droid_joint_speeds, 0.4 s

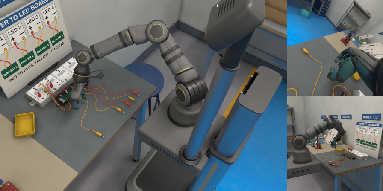R joints 23 56 60 90 -8 50 -72, 440 245 98, -12 2 -99, -15 99 4, 10, tips 15 23 91, 15 56 91, 5 37 62. Torso joints 540. Base. Camera -154 730 1117, 32 -54 -78, -81 -58 7

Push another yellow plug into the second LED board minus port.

[-0.17, 0.22, -0.17, 0.07, 0.17, 0.13, 0.34, 0.87, 0.000, 0.000, 0.000, 0.000, 0.000, 0.000, 0.000, 0.000, 0.000, 0.000, 0.000, 0.000, 0.000]
